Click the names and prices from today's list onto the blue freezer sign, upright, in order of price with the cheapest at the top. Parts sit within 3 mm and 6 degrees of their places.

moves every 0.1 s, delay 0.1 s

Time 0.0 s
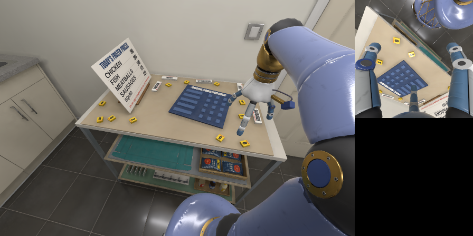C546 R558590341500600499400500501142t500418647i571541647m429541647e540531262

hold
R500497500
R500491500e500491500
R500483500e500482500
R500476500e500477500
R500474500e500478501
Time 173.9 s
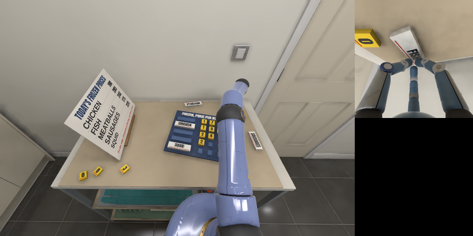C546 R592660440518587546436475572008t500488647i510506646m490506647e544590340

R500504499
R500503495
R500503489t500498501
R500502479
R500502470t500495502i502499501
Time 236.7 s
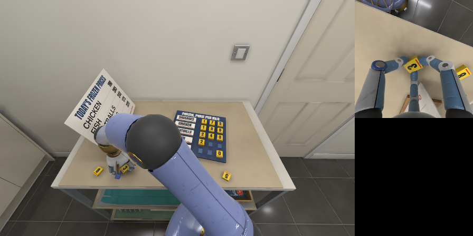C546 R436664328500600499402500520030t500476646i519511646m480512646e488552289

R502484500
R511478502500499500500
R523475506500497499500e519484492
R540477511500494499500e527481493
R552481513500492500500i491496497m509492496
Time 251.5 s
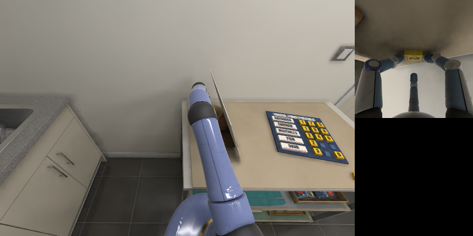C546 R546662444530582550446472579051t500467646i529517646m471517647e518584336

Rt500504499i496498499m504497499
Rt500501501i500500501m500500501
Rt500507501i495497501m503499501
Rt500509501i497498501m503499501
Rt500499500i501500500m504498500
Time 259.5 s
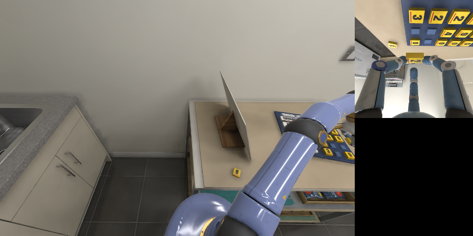C546 R699636346557581487559472576028t500476647i523516647m488507642e590583316

R512544500
R505531502500501499500
R502519501
R501509501
R500504500501500500500
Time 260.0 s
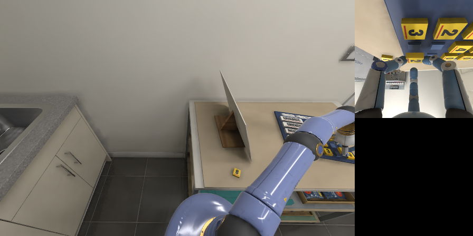C546 R704654345557581485560471574028t500476647i523516647m488507642e597598316

hold
hold
hold
R498504500
R496507500499500501500
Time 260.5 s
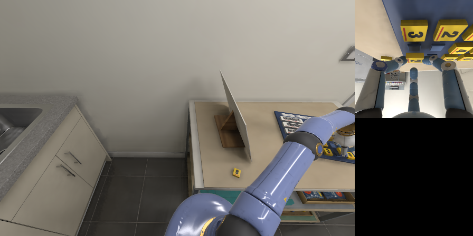C546 R704654346557581486560471574028t500476647i523516647m488507642e597598316

R497508500
R499508500
R500506500
R500505500
R499504500
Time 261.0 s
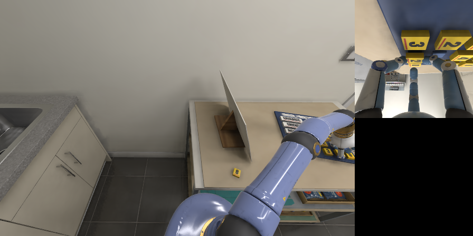C546 R703658345556582485561472574028t500476647i523516647m488507642e596599317

R499504500
R500503500
R500503500
R500503500
hold
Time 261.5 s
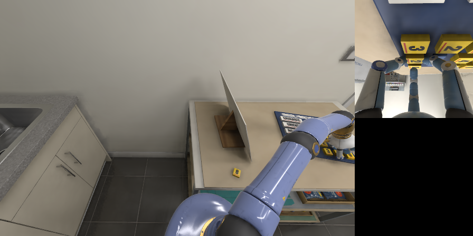C546 R703660346556582485561472574028t500476647i523516647m488507642e596599317

hold
R500500500t500505498i495493498
R500499500t500499500i500499500
Ri501500500m499501500
Rt500499500i501500500m498501500
Rt500498500i502500500m497502500
Rt500497500i502501500
Rt500496500i504501500m497502501
Ri502501500
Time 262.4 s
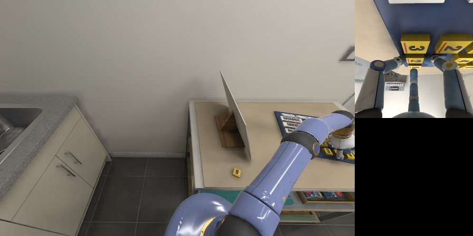C546 R703660345556582485561472574034t500473647i525518647m486508642e596599317

Ri500500499
Rt500496500m496502501
R501500501i500498500m492504502
R501499502t500496500m491505503
R500493501i501498500m492504502
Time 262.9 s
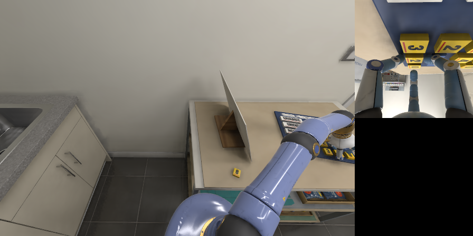C546 R703659346556582485561472574042t500468647i527518647m480512644e596599317

R499484500m495503502
R495476499501501501500t500501500
R488472498t500502500e486476507
R473475496502502502500
R459481495503503503500
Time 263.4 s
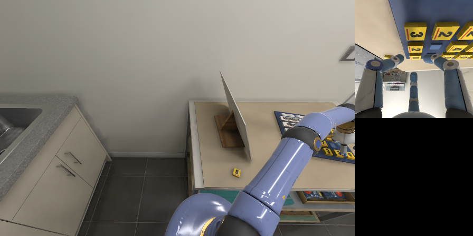C546 R699649345555582486562472574047t500468647i527516646m473515647e594594317

R450489493503504504500
R448496492503504505500
R447499492502504505500
R448499493502504505500
R458498495502503504500
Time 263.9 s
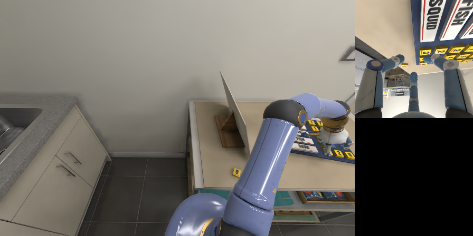C546 R673645342549586488567471568047t500468647i527516646m473515647e571570322

R470497496501502502500
R484498497
R494499499499501501500
hold
hold
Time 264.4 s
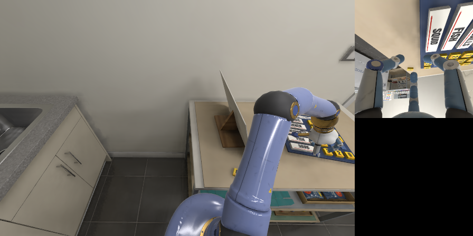C546 R662644341546588488570472566047t500468647i527516646m473515647e561562321

hold
B500497500
B500491500
B500485500
B500479500
B500472500
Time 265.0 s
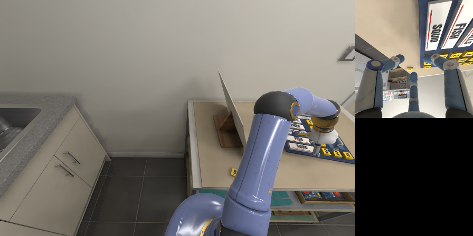C546 R662645341546588488570472566047t500468647i527516646m473515647e561562321

B500466500
B500461500
B500457500
R500500500 B500452500
B500449500
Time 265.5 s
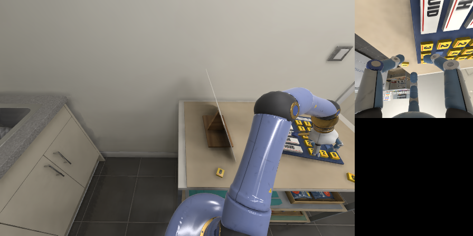C546 R662644341546588488570472566047t500468647i527516646m473515647e561562321

B500446500
B500443500
B500441500
B500441500
B500441500
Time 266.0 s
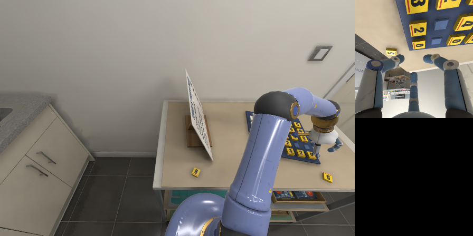C546 R662645341546588488570472566047t500468647i527516646m473515647e561562321

B500441500
B500442500
B500445500
B500448500
B500451500
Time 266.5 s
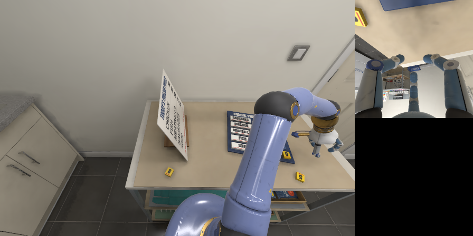C546 R662645341546588488570472566047t500468647i527516646m473515647e561562321

B500455500
B500460500
B500464500
B500470500
B500477500
